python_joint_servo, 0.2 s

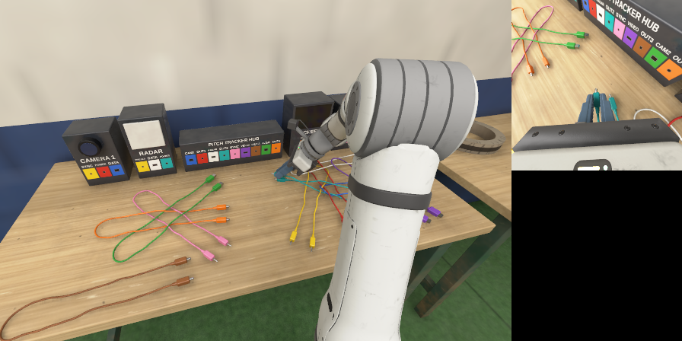R joints 22 18 108 47 58 -109, 574 -61 62, 31 54 -78, 86 -51 -1, 12. Torso joints 335. Base. Head -12 38. Camera 9 132 530, 77 -16 -61, -20 -98 0
arm.servo_j([0.388, 0.313, 1.889, 0.818, 1.017, -1.900])
arm.gripper.move(0.012)
torso.move(0.335)
base.move(0.000, 0.000, 0.000)
head.move(-0.202, 0.659)

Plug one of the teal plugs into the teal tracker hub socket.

arm.servo_j([0.370, 0.238, 1.906, 0.811, 1.008, -1.803])
arm.gripper.move(0.000)
head.move(-0.201, 0.659)
